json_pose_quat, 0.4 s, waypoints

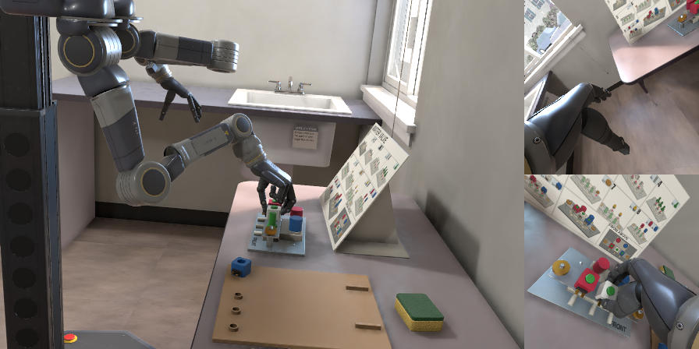R 514 -59 74, 1 0 -100, 98 -21 1, 29, tips 15 23 124, 25 67 125, 6 68 125, -10 43 56, -22 42 51. L 242 438 206, 0 0 -100, -100 0 0, 96, tips 15 12 123, 21 -106 124, 4 -106 125, -13 -107 122, -28 -104 102. Base. Camera 305 -1387 556, 12 95 -28, 99 -10 8
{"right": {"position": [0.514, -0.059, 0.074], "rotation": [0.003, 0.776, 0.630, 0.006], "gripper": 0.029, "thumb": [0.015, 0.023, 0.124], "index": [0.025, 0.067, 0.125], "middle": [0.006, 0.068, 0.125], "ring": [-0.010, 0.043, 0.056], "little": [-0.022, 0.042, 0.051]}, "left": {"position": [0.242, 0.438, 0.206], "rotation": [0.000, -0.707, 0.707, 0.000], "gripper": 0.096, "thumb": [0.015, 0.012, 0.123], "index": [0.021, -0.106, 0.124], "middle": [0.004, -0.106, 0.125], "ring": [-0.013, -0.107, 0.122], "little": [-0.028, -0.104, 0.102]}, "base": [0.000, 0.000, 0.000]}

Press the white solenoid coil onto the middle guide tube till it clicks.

{"right": {"position": [0.513, -0.059, 0.061], "rotation": [0.002, 0.776, 0.630, 0.000], "gripper": 0.015, "thumb": [0.021, 0.069, 0.102], "index": [0.021, 0.042, 0.117], "middle": [0.005, 0.046, 0.115], "little": [-0.021, 0.042, 0.051]}, "left": {"position": [0.244, 0.438, 0.205], "rotation": [0.000, -0.707, 0.707, 0.001]}}
